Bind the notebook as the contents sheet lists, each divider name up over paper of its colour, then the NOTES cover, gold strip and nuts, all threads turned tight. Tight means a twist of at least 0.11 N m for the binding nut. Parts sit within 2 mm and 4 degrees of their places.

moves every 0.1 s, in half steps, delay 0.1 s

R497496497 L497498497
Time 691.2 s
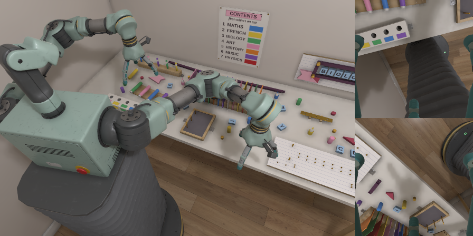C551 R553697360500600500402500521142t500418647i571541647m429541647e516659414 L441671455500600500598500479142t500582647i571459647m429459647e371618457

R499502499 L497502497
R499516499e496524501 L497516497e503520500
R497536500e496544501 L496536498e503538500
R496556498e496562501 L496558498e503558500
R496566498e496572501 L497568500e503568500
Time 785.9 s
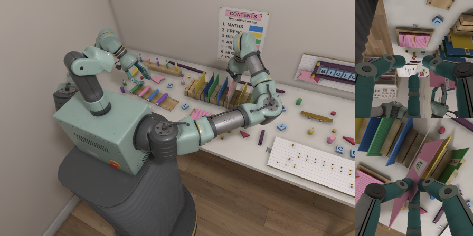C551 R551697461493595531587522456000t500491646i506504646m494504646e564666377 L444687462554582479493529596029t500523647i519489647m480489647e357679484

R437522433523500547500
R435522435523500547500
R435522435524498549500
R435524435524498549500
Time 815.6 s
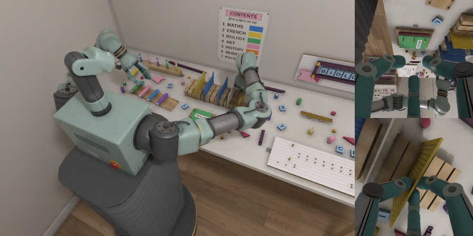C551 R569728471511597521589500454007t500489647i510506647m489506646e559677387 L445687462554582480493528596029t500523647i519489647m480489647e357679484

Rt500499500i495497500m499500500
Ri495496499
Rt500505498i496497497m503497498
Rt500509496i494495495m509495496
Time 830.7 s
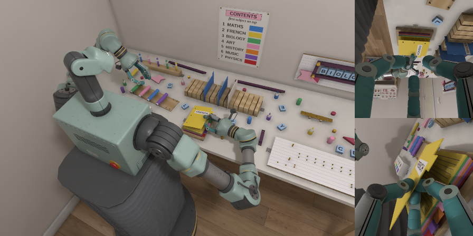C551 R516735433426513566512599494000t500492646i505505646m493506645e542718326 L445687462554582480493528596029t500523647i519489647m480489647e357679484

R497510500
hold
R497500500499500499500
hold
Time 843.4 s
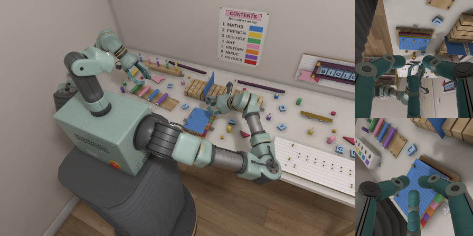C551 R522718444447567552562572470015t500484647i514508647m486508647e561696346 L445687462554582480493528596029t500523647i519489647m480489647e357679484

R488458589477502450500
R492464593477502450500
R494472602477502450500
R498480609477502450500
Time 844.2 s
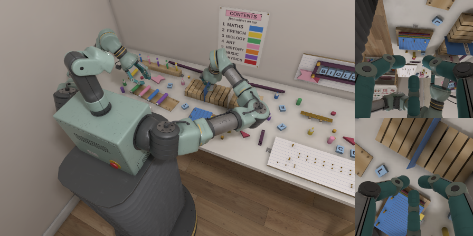C551 R522713476490594532587524456015t500484647i514508647m486508647e555676395 L445687462554582480493528596029t500523647i519489647m480489647e357679484

R507516603480502458500
R508536584485502467500
R507552554492500477500
R508560531496500487500
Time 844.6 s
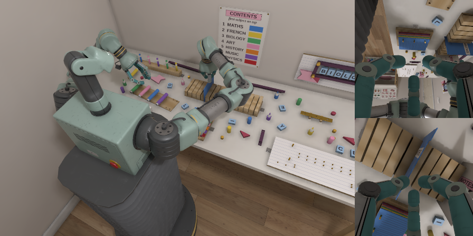C551 R524717491509597522589503454015t500484647i514508647m486508647e544669412 L444687462554582480493529596029t500523647i519489647m480489647e357679484

R505558514
R503550506
R501534501
hold
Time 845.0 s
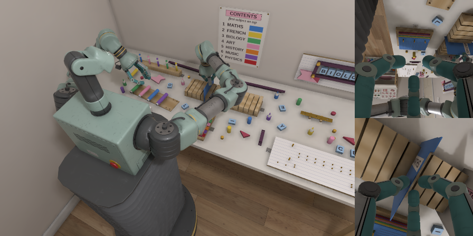C551 R525726493511597521589500454015t500484647i514508647m486508647e541673413 L444687462554582480493528596029t500523647i519489647m480489647e357679484

hold
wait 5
R502496496
hold
hold
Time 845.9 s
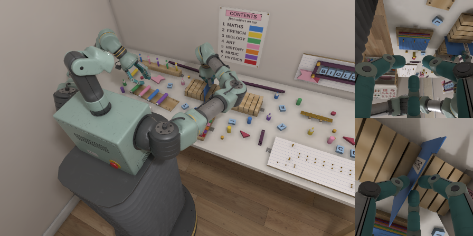C551 R525727493511597521589500454015t500484647i514508647m486508647e541674413 L444687462554582479493529596029t500523647i519489647m480489647e357679484

hold
R500500497t500504500i496498500m504498500
R500504497t500505500i496497500m505497500
R500506497t500505500i496497500m505497500
Rt500505500i495497500m505497500
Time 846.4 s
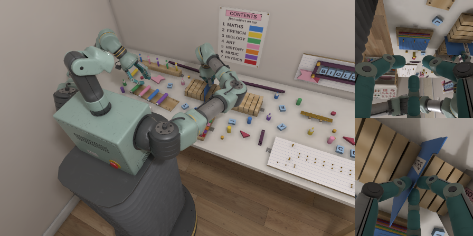C551 R525728493511597521589500454006t500489647i510506647m490505647e541674413 L444687462554582480493529596029t500523647i519489647m480489647e357679484

R500502497t500505500i495497500m505497500
Rt500500499i495497500m501500500
Rt500503498i497498498m503498498
Rt500506496i494496495m507495495
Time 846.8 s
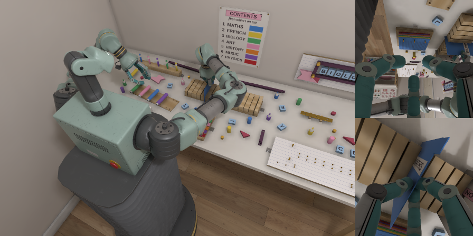C551 R525728493511597521589500454002t500490647i507504648m493505647e541674413 L444687462554582480493529596029t500523647i519489647m480489647e357679484

Rt500510496i491494493m511493493
R500494497t500510495i490493493m511493493
R500472497
R499444496
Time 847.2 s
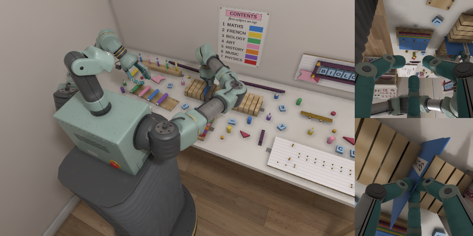C551 R525728493511597521589500454000t500491646i506504646m494504646e541674413 L444687462554582479493529596029t500523647i519489647m480489647e357679484

R497408491t500509496
R495382486
R491364476
R485360467501500501500
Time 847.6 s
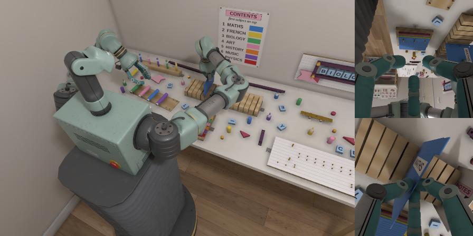C551 R524713491511597522589500454000t500491647i506504646m494504646e543664413 L444687462554582479493529596029t500523647i519489647m480489647e357679484

R483378450505500511500
R482406432509500521500
R485448418515500533500
R490482411519500540500
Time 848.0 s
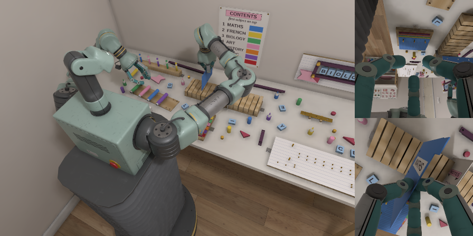C551 R521697483503597526589509455000t500491647i506504646m494504646e549657406 L444687462554582479493529596029t500523647i519489647m480489647e357679484

R491508406521500546500i491492494m510492493
R491518406523500547500e558606384
R490522408524498549500
R490524408524498549500
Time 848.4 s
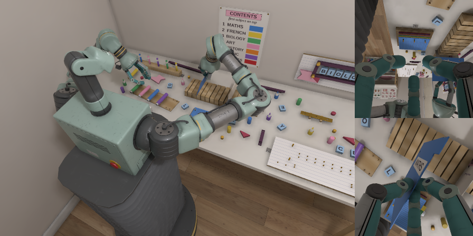C551 R519699470480591537583535458000t500491647i506504646m494504646e559671389 L445687462554582479493529596029t500523647i519489647m480489647e357679484

R490524408523500547500
R490524408523500547500
R490528411524500546500
R491534415526500547500
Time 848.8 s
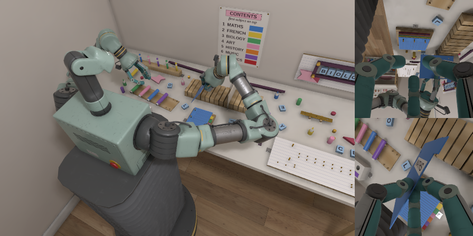C551 R517702457459578548572560464000t500491647i506504646m494504646e563685368 L444687462554582479493529596029t500523647i519489647m480489647e357679484

R495542425524500549500
R496552435524498549500
R499560441523498547500t500509495i492492494m509491494
R499566446523500547500
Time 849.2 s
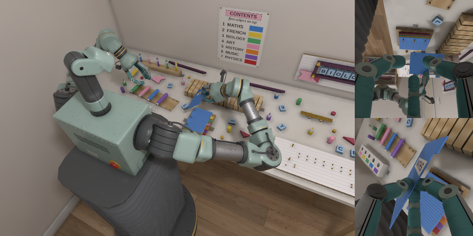C551 R516709446441558556554580474000t500491647i506504646m494504646e560697347 L445687462554582480493528596029t500523647i519489647m480489647e357679484

R501568446523500547500e449576402
R500568448523500547500
R500568448524500546500
R500568450523500544500
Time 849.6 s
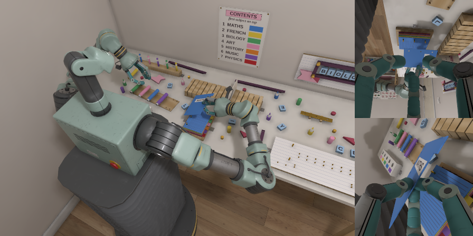C551 R516719439429535562533593485000t500491647i507504646m494504646e552708332 L445687462554582480493528596029t500523647i519489647m480489647e357679484

R498566458520502539500
R499564467516502529500
R498556480
R497546489505500509500
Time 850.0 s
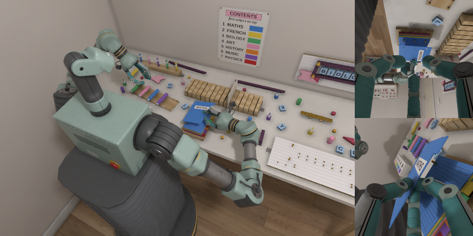C551 R516729433426516565516599494000t500491647i507504646m494504646e543717326 L445687462554582480493528596029t500523647i519489647m480489647e357679484

R497530494
R497516497
hold
hold
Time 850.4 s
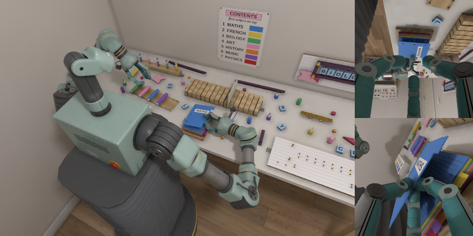C551 R516733433425514565514599495000t500491647i507504646m494504646e541719326 L445687462554582480493528596029t500523647i519489647m480489647e357679484

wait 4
R497498500
hold
hold
R500500500499500499500
R501504499496498498500
R501508499
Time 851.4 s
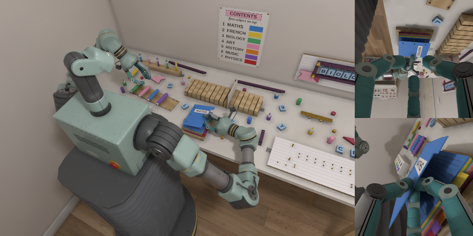C551 R515733433425514565514599494000t500491647i507504646m494504646e542719327 L445687462554582480493528596029t500523647i519489647m480489647e357679484

R501510499
R499510499t500510495i493493495m508491494
R499510499499500499500
R497506500497500494500
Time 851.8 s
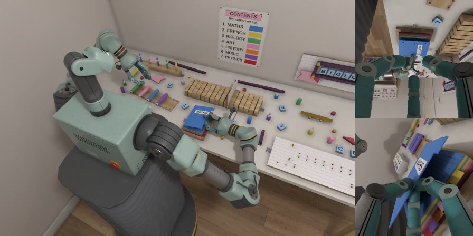C551 R516735433425516564515599493000t500491647i507504646m494504646e542719327 L445687462554582480493528596029t500523647i519489647m480489647e357679484

R497502500496500490500
R497498500495500489500
R496496498495500489500
hold
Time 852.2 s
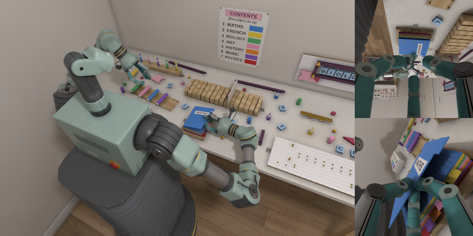C551 R516736433425520564519598491000t500491647i507504646m494503646e543718327 L445687462554582480493528596029t500523647i519489647m480489647e357679484

hold
hold
hold
Rt500508496i495494496m506493495
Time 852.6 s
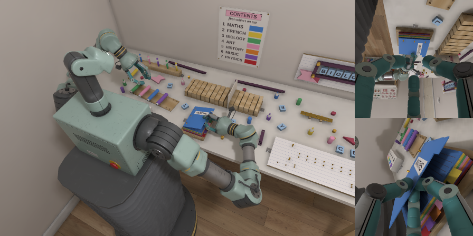C551 R515736433426523563521597489000t500491647i507504646m494503646e544717327 L445687462554582480493528596029t500523647i519489647m480489647e357679484

Rt500503499i498498499m502498499
Rt500499500i501500500m499500500
Rt500498500i502501500m498501500
Rt500497500i503501500m497501500
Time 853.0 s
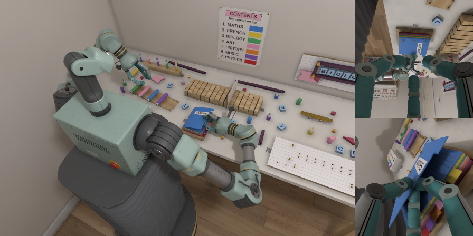C551 R515736433426523563521597489003t500489647i508505647m493505647e544717327 L445687462554582480493528596029t500523647i519489647m480489647e357679484

Rt500496500i504502500m496502500
Rt500495499i505503500m494503500
Rt500497499
hold
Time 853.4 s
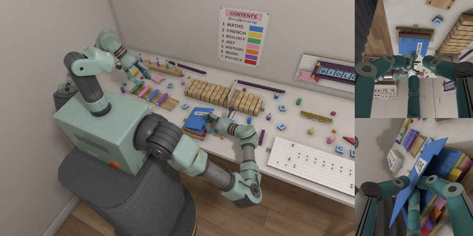C551 R515736433426523563521597489013t500484646i512507646m488507647e544717327 L445687462554582480493528596029t500523647i519489647m480489647e357679484

hold
R500496497
R512492492497500494500
R527484485493500487500
R539462480489500477500
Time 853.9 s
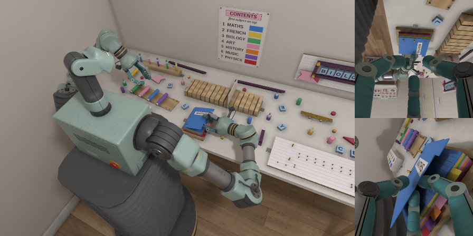C551 R516736433426524563522597489015t500484646i513508647m486508647e545715326 L445687462554582480493528596029t500523647i519489647m480489647e357679484

R543440479485500470500
R541422488481500463500
R537416504480500458500
R535424525479500454500
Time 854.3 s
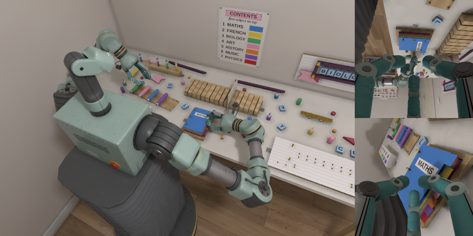C551 R523728430431540560537591481015t500484646i513508647m486508647e554702325 L445687462554582480493528596029t500523647i519489647m480489647e357679484

R536438541479500454500
R538450552477502453500
R541456558477502453500
R539456559477502453500
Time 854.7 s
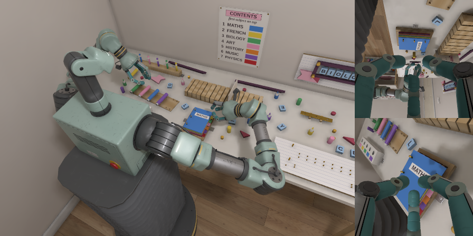C551 R529719436443562554557577471015t500484646i513508647m486508647e561693336 L445687462554582480493528596029t500523647i519489647m480489647e357679484

R541456561477502453500
R541458563477502453500
R542464568479502451500
R545472576479502451500
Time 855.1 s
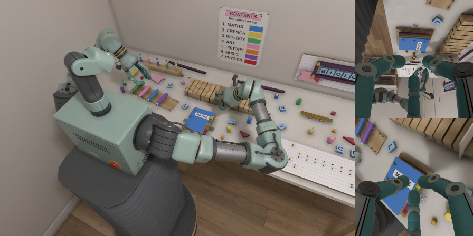C551 R536714445461580545573557463015t500484646i513508647m486508647e565686353 L445687462554582480493528596029t500523647i519489647m480489647e357679484

R549480586479500451500
R553486593477500453500
R554490598477500453500
R554494598477502453500
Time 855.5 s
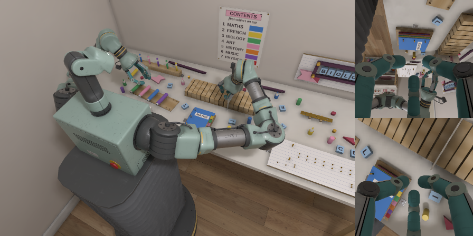C551 R544712458483592535584532457015t500484646i513508647m486508647e564677373 L445687462554582480493528596029t500523647i519489647m480489647e357679484

R552498596480502453500
R546516583483502458500
R538536566487500469500
R526552545491500479500
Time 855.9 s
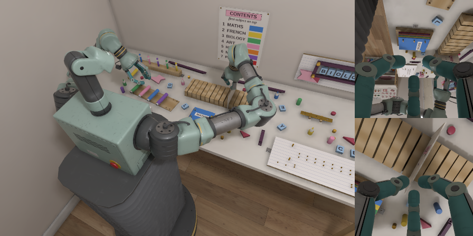C551 R553714472504597524589507454015t500484646i513508647m486508647e559670390 L444687462554582480493528596029t500523647i519489647m480489647e357679484

R515560524e475532535
R508556512
R503548506
R501530501
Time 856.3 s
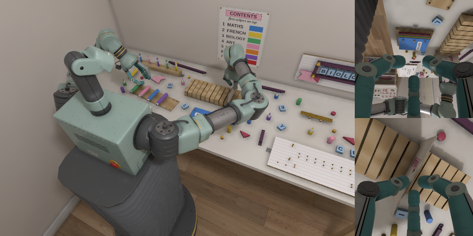C551 R556723477511597521589500454015t500484646i513508647m486508647e556674394 L444687462554582480493528596029t500523647i519489647m480489647e357679484

R500516500
hold
hold
hold
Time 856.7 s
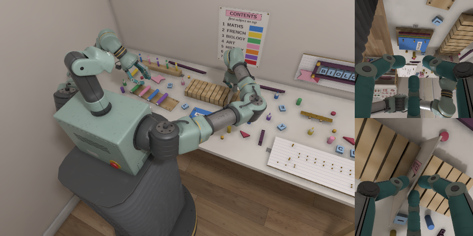C551 R556726477511597521589500454015t500484646i513508647m486508647e556675394 L444687462554582480493528596029t500523647i519489647m480489647e357679484

hold
R499500499t500504500i496498500m505497500
R499504499
Rt500504500i496498500m505497500
R499504499t500504500i496497500m505497499
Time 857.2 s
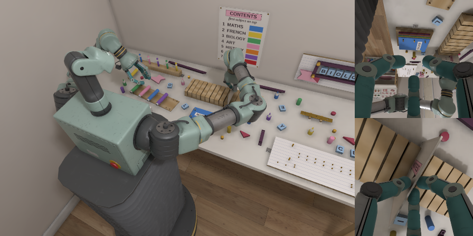C551 R556727477511597521589500454007t500488646i510506647m491506647e555676394 L444687462554582480493529596029t500523647i519489647m480489647e357679484

Rt500504500i496497500m505497500
Rt500499500i495497500m505497500
Rt500502499i497498498m502498498
Rt500506497i494496495m506496495
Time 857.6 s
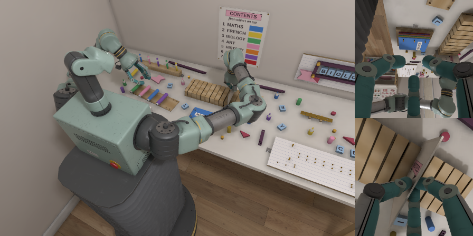C551 R556727477511597521589500454002t500488647i507504647m494504648e555676394 L444687462554582480493528596029t500523647i519489647m480489647e357679484

Rt500509496i490494493m510494493
R500492497t500509496i490494493m510494493
R499470496i490494494m510493493
R499442496
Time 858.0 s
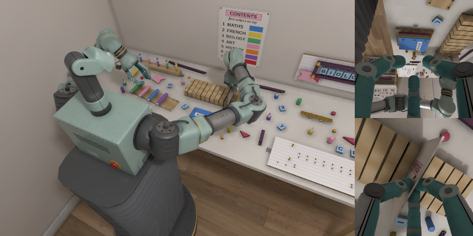C551 R556726477511597521589500454000t500490646i506504646m494504646e555676394 L445687462554582479493529596029t500523647i519489647m480489647e357679484

R496408493
R492380486
R488362476
R483358467501500501500e512426492
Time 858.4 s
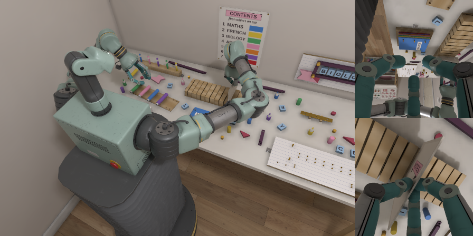C551 R555711476511597521589500454000t500490646i506504646m494504646e557666394 L445687462554582479493529596029t500523647i519489647m480489647e357679484

R472378453505500511500e518450475
R461410441511500523500e525484451
R454454434517500536500
R451488431521500543500
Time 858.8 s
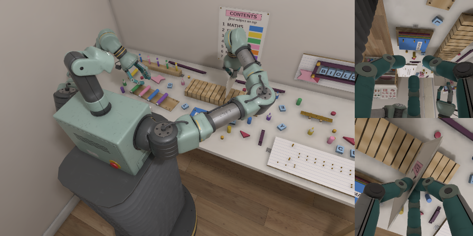C551 R550696468503597526589510455000t500490646i506504646m494504646e561661387 L444687462554582479493529596029t500523647i519489647m480489647e357679484

R450512429523500547500
R447522429524498549500
R447524429524498549500
R445524431524498549500
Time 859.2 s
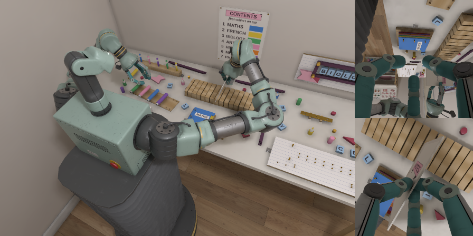C551 R541698458479590538583537458000t500490646i506504646m494504646e565673372 L445687462554582479493529596029t500523647i519489647m480489647e357679484

R445524431524500549500
R445526431524500549500
R447530432524500549500e486582395
R449534438524498549500e477582398
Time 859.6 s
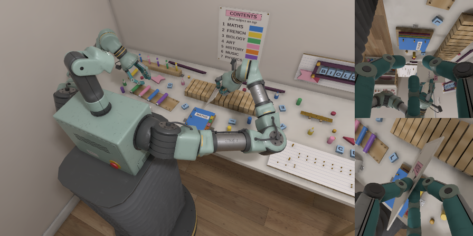C551 R533702449458576549571561465000t500490646i506504646m495504646e565685356 L445687462554582479493529596029t500523647i519489647m480489647e357679484

R453544445524498549500
R459552454524498549500
R462562459524500549500
R463566464524500549500
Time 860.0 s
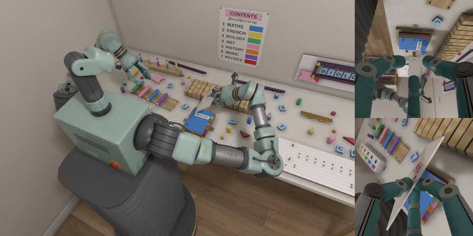C551 R526709441440556557553581475000t500490646i506504646m495504646e560698341 L445687462554582480493528596029t500523647i519489647m480489647e357679484

R464568465524500549500m510494494
R466568466524500549500
R466568466524500549500
R467568468523500547500
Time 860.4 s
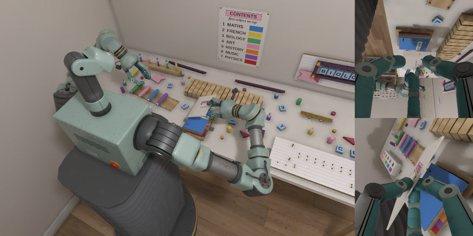C551 R520719437429531563530594487000t500490646i506504646m495504646e550711331 L445687462554582480493529596029t500523647i519489647m480489647e357679484

R471566472520500539500
R477564478515500530500
R483556485
R489548491
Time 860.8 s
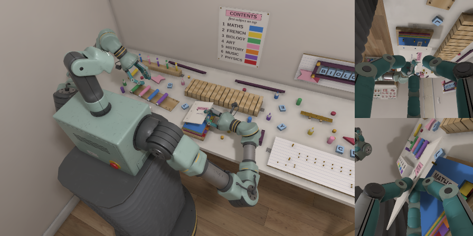C551 R516729433425512565512599496000t500490646i506504646m495504646e540721328 L445687462554582480493528596029t500523647i519489647m480489647e357679484

R493532496
hold
hold
hold
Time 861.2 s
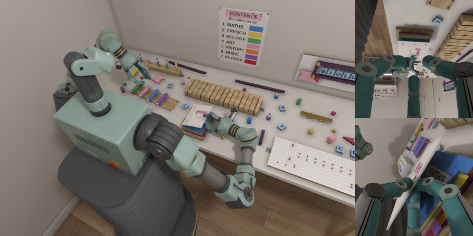C551 R516733433425511565511599496000t500490646i506504646m495504646e538723328 L445687462554582480493528596029t500523647i519489647m480489647e357679484

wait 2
R501502499501500501500
R503506497
R503510497
R501510499
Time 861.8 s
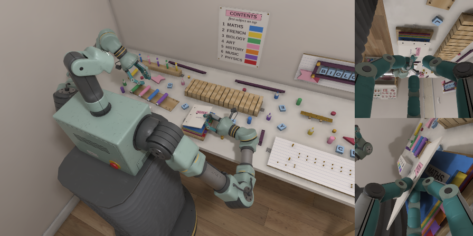C551 R516734433424510565510599496000t500490646i506504646m495504646e538723328 L445687462554582480493528596029t500523647i519489647m480489647e357679484

R499510499
R499510499
R497506500496500496500
R497502500495502491500
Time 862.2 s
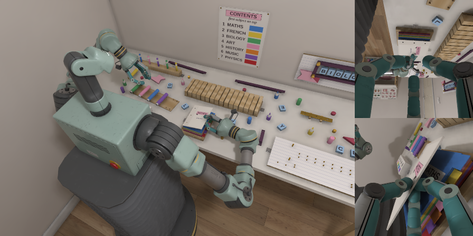C551 R516736433424510565510599497000t500490646i506504646m495504646e537724328 L445687462554582480493528596029t500523647i519489647m480489647e357679484

R497498500495502489500
R496496498495500489500
R496496498
hold
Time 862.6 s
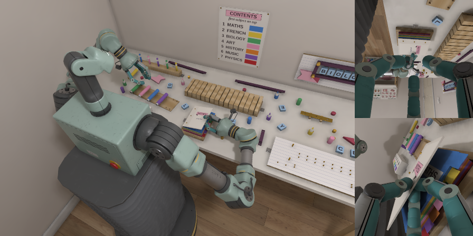C551 R516736433425516565515599493000t500490646i506504646m495504646e539722328 L445687462554582480493528596029t500523647i519489647m480489647e357679484

hold
hold
Rt500497499i503501500m497501500
hold
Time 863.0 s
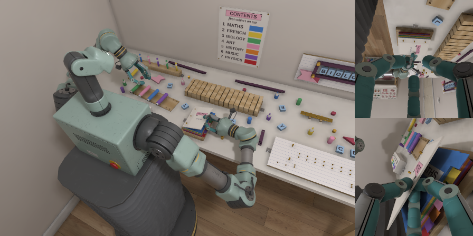C551 R516736433425517564517598493000t500490646i506504646m494504646e539722328 L445687462554582480493528596029t500523647i519489647m480489647e357679484

Rt500496500i503501500m497501500
Rt500496500i503502501m497501500
Rt500496500i503502501m497501500
Rt500496500m496502501
